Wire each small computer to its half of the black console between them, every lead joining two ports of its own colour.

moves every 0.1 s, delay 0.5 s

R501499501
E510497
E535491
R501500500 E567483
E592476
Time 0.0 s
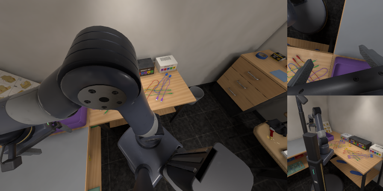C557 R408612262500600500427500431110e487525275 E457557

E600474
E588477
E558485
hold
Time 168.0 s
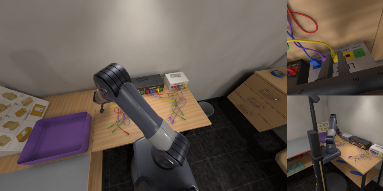C553 R422674362489588545403500475014e475557306 E488553

hold
hold
hold
hold
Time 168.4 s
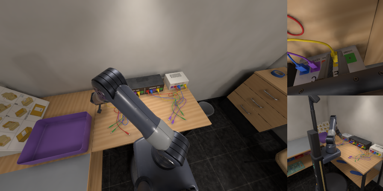C553 R416679364487589545404500472014e471563307 E488553

R501500501
R500502502
R500503502
R501503502
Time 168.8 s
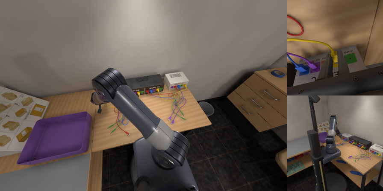C553 R416679364487588545404500472014e471563307 E488553

R501503503
R500503503501500500500
R500501503
R500499504
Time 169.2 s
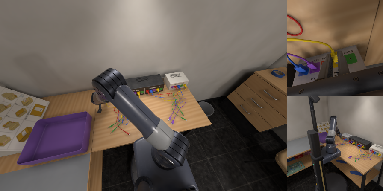C553 R416680365487588545404500472014e470564308 E488553

R500499504
R500499504
R500499504
R499499504
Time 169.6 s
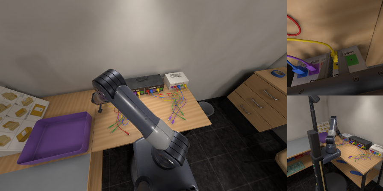C553 R416681366487588545404500472014e470565309 E488553

R499499505
R498500506
R499500506
R498500507
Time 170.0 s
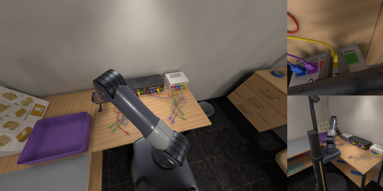C553 R416681368487588545404500472014e470566310 E488553

R498500509
R498500510
R501500501500500500500
hold
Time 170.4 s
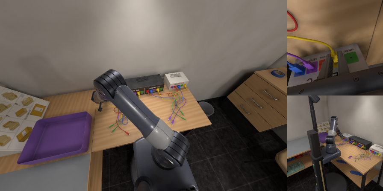C553 R415681369487588545404500472014e469567311 E488553

hold
R502500498
R502500498500501500500
hold
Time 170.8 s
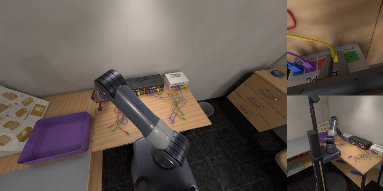C553 R415681371487589545404500472014e469567311 E488553

R502500498500500500510
R501499499
hold
hold
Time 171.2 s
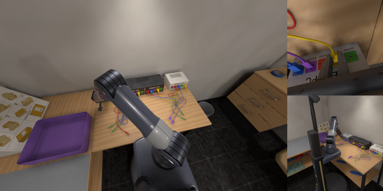C553 R415681370487588545404500472014e470567311 E488553

hold
R501491498
R502481496500498500519
R504478485497488499500
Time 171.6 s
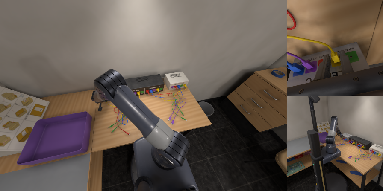C553 R415681370487588545404500472024e470567311 E488553

R506483474494475497500
R508488466493467496500
R510494460492464495500
R511499457492463494500
R512500456493462493500
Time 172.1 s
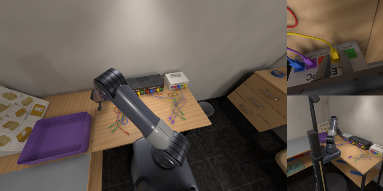C553 R415677369487588545404500471028e471564309 E488553

R513500457495463492500
R514500457496462491500
R514501457497462490500
R514500459499463490500
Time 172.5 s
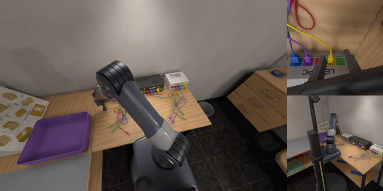C553 R418672355476593527426501432043e478554306 E488553

R515501459500463490500
R516504461501464491500
R513509469502467492500
R509515480503472493500
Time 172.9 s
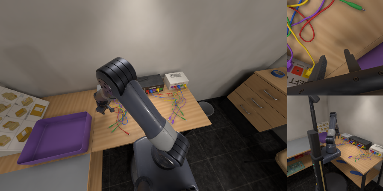C553 R424672336478597506475500403043e481550302 E488553

R505517490502481495500
R502514496501491498500
R501508499
hold
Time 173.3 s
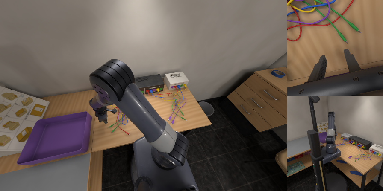C553 R430673319492600498531500405043e479547296 E488553

hold
R502501501500500500476
R505511503
R508520504500499500500
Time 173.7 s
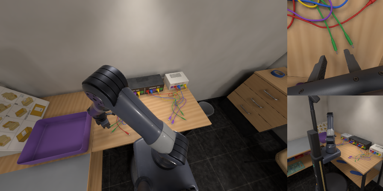C553 R432680313500600500558500418043e474551293 E488553

R506522503
R502519501
R501514500
R501507499
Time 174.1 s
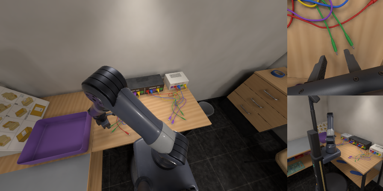C553 R432681313500600500558500418041e474551294 E488553

R501503499
hold
R501500500500500500481
hold
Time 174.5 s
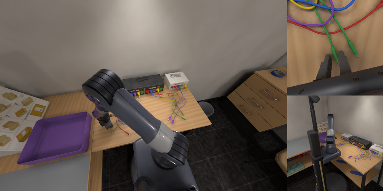C553 R434690314500600500559500419019e470557297 E488553

hold
hold
hold
hold
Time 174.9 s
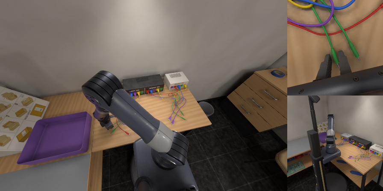C553 R434692314500600500559500419019e469558298 E488553

R499490502
R498479505500503500500
R496469509500517500500
R494466513500532500500
R490471520500538500500
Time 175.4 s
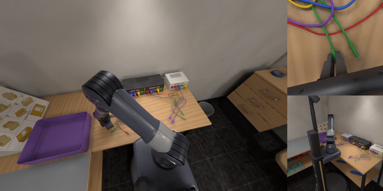C553 R434692314500600500559500419008e469558298 E488553

R486478527500539500500
R483487531500539500500
R481494533500539500500
R481498534500539500500
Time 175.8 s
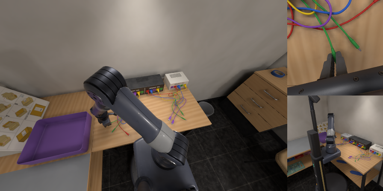C553 R433682317500600500543500410008e473554297 E488553

R481499535501539501500
R481500535501540501500
R482500534500539500500
R482501535500540500500
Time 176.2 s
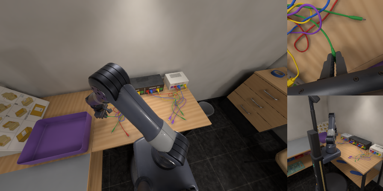C553 R426674329500600500485500401008e475553300 E488553

R483502533501537501500
R486506528501528501500
R490510521501518501500
R494511514500509500500
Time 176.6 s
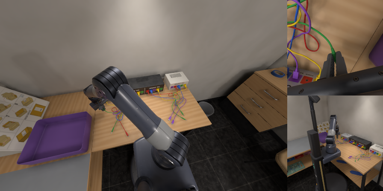C553 R417674345500600500431500428008e472561307 E488553

R498509508
R500504503
R500500500501500501500
hold
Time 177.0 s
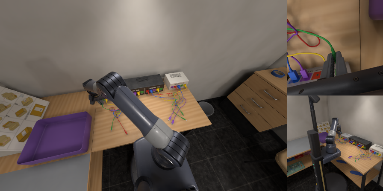C553 R410677358500600500405500468008e468573314 E488553

hold
hold
hold
R501500501
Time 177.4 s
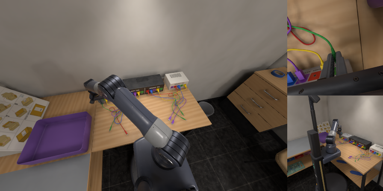C553 R408680361500600500404500472008e467579317 E488553

R501502502
R501503503501500500500
R500502503
R500502503
R501502503501499500500
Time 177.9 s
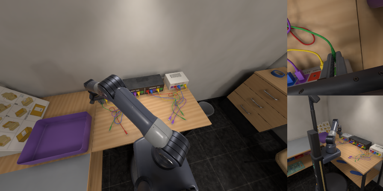C553 R408680361499600500404500472008e467578317 E488553

R501501503
R500500503
R499499504
R500499504
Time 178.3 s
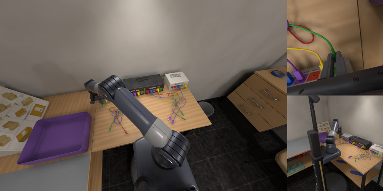C553 R408681363500600501404500472008e466580318 E488553

R500499503
R499499505
R499500506
R500500506
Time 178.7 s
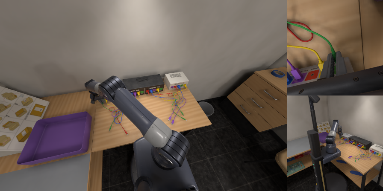C553 R408682364500600502404500471008e466582318 E488553

R500500506
R499500507
R499500508
R499500509
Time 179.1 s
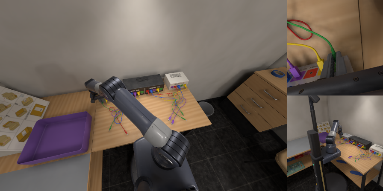C553 R407682366500600501404500471007e466583319 E488553

R501500501500500500500
R501500500501500501500
hold
hold
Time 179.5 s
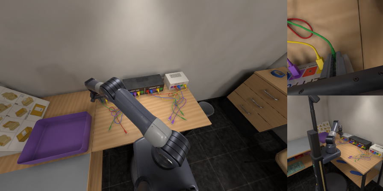C553 R407682367500600501404500471008e466585320 E488553

hold
hold
hold
R501499502501501500500
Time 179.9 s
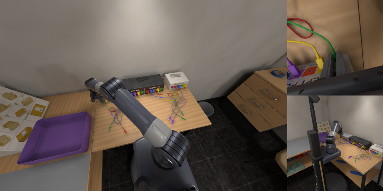C553 R407682367500600501404500471008e466585320 E488553

R501500503
R500499505
R500499506
R499500507
R499500508
R499500510
R498500511
R498500510
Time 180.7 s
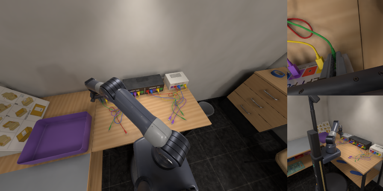C553 R407682367500600501404500472008e466585320 E488553

R499500511
R498500512
R498500513
hold
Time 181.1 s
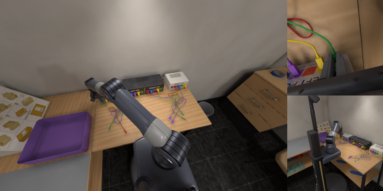C553 R406682368501600500404501472008e465587321 E488553

R499499511
R499499511
hold
hold
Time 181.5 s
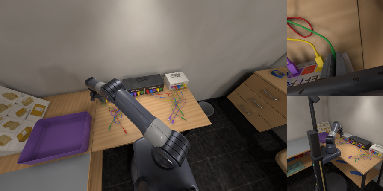C553 R406682369501600499404501472008e465589322 E488553

R500499509503500501510
R501499506
R502498503
R504498500
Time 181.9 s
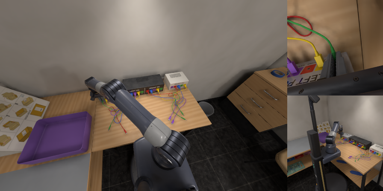C553 R406682370501600499404501472008e465589322 E488553

R503496499501499501500
R502487497501497501500
R503478492500492500525
R506477482500478500500
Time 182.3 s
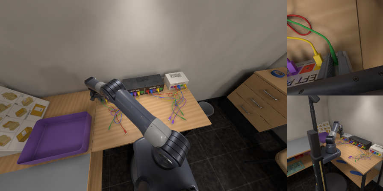C553 R406682370500600501404501472017e465589322 E488553

R510483472500465500500
R514489466500459500500
R516495465500458500500
R516498465500458500500
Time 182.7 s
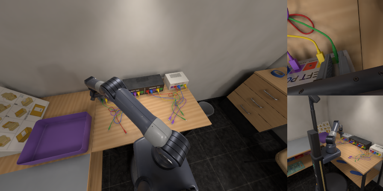C553 R406679369499600502405500469022e466585320 E488553

R516499463499457500500
R517499464499457500500
R516499465500457500500
R516499464500457500500
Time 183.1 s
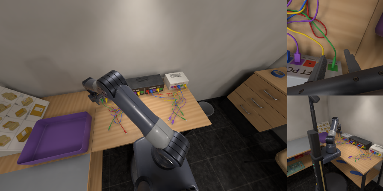C553 R411672357498600502434500425043e469571314 E488553

R516499465499458500500
R517499464499457500500
R517500465500457500500
R517501464500457500500
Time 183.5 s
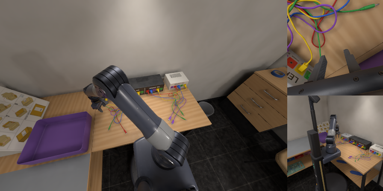C553 R418672341498600500494500400043e473560307 E488553

R516503466499458500500
R514509472499460500500
R510516480499466500500
R505517490500478500500
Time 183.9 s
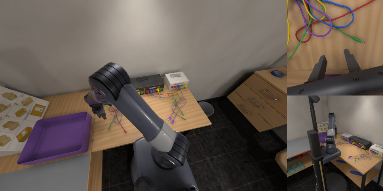C553 R425672326498600498556500417043e476552299 E488553

R503513497500490500500
R502507500
hold
R500500500500500500500
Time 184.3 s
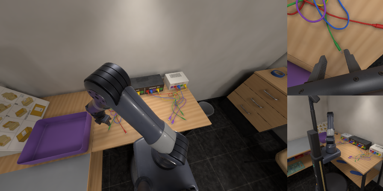C553 R431676313499600497594500465043e477548293 E488553

hold
R501501500500500500476
R501510501502499500500
R501521502503498500500
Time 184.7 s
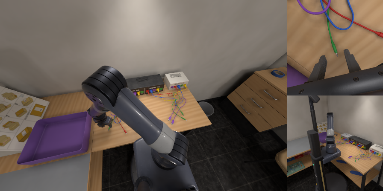C553 R432681311500600497598500479043e474551293 E488553

R501523501502498500500
R501519500
R501513500
R501508500
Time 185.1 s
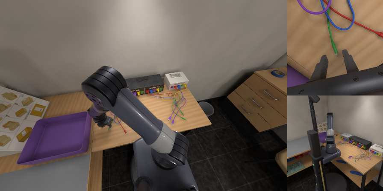C553 R432682311500600497598500479032e474551294 E488553

hold
hold
R501500500500500500482
hold
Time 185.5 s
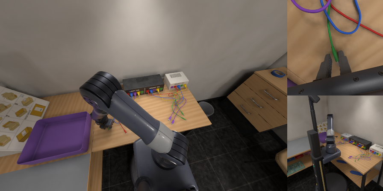C553 R432691311500600500598500481019e469557295 E488553

hold
hold
hold
hold
hold
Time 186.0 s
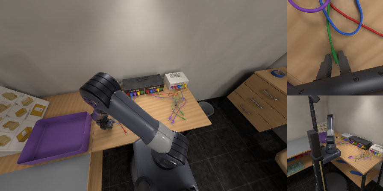C553 R432692312500600500598500481018e468559296 E488553

hold
R503488502500501500500
R506475505500505500500
R512465512500520500500
R519462519500534500500
R527470528500541500500
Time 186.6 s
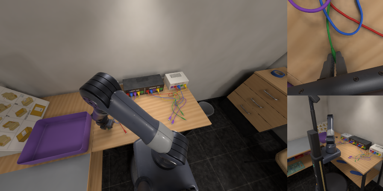C553 R432692312500600500598500481008e468559296 E488553

R534484534499543500500
R537494538499542500500
R538498539500541500500
R538499539501542500500
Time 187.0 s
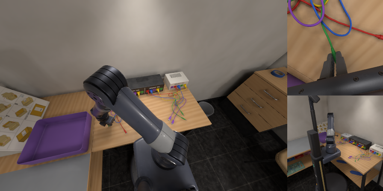C553 R436681316500600500592500461008e474552295 E488553

R539500539501543500500
R539500539500542500500
R539499539500541500500
R538499538501542500500
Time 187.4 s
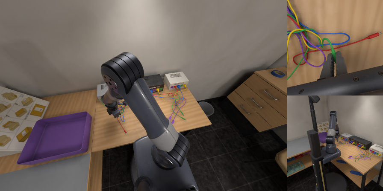C553 R450674331499600499550499414008e486545301 E488553

R539500539501543500500
R539500539501542500500
R538499539501541500500
R538500539501542500500
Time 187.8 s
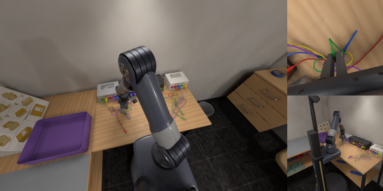C553 R467674348498600499488499401008e496545311 E488553

R536502537501539500500
R528506531501530500500
R518510525501520499500
R508512516500509499500
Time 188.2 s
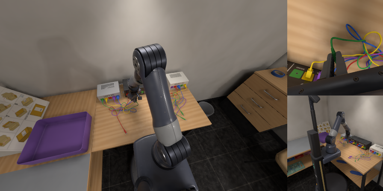C553 R483674366498600502429499429008e505547320 E488553

R502510508500502500500
R500505503
hold
hold
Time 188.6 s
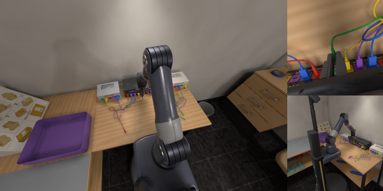C553 R497677382499600503403499474008e513552328 E488553

hold
R501500500
R500501501
R500502502
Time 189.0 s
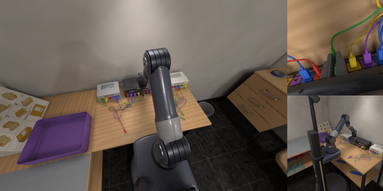C553 R497680385499600503402500479008e513556332 E488553

R500502502
R500502502
R500503502501499500500
R500502503
R500500503
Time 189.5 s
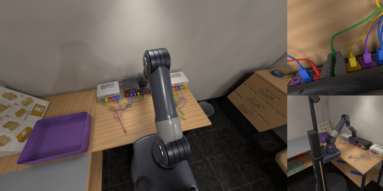C553 R497681386499600503402500479008e513557333 E488553

R500499504
R500499504
R500499503
R500499503
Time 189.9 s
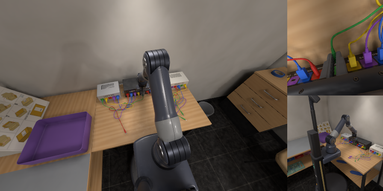C553 R497682387499600503402500478008e513558334 E488553

R499499504
R499499505
R499499506
R499499505
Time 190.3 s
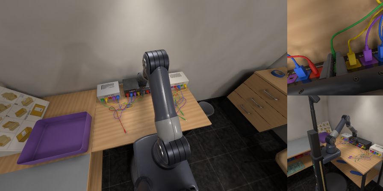C553 R497682389499600504403500478008e513559334 E488553

R499499506
R498499508
R498499509
R498499509
